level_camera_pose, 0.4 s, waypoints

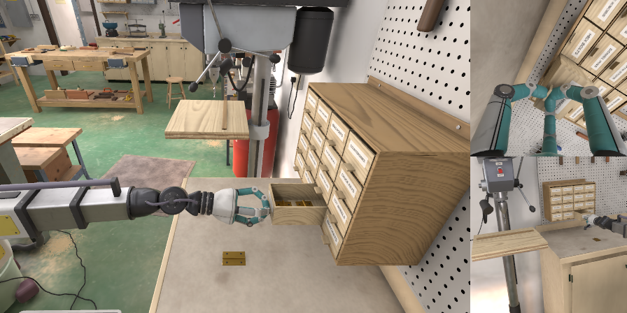R 100 459 484, 99 14 3, 14 -99 1, 2, tips 0 -10 133, 5 6 133, -6 6 132. Camera 606, 1 52 85, 100 -3 0
R525615371599514503514401501002t500500500i500500500m500500500

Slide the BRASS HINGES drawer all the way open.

R524615371599514503514401500000t500498498i502499497m498499498
